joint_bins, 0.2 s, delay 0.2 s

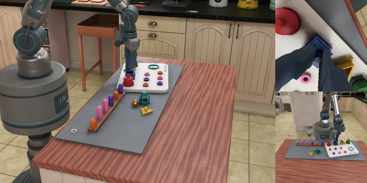R joints -12 22 117 5 43 -28, 475 110 89, -4 5 -100, -60 80 6, 12. Torso joints 164. Base. Camera 858 -1307 669, -21 87 -44, 97 23 0

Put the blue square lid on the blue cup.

128 129 129 128 126 127 25 128 128 128 128
